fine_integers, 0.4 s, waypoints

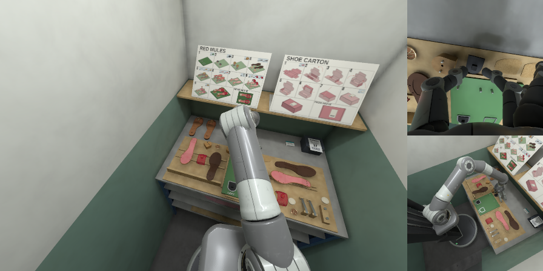R 710 5 860, -1 0 -100, -5 -100 0, 30, tips 0 -28 176, 30 125 156, 0 25 178, -30 123 159. Base. Camera 19 169 1711, 67 10 -73, 15 -99 0
70961,452,86011,-31393,826,93,3019,0,-2814,17579,3034,12492,15640,0,2535,17798,-3034,12280,15877,0,0,0

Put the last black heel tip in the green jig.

70974,445,83510,-31395,829,68,3019,0,-2804,17588,3034,12424,15667,0,2559,17762,-3034,12470,15695,-1,0,-1
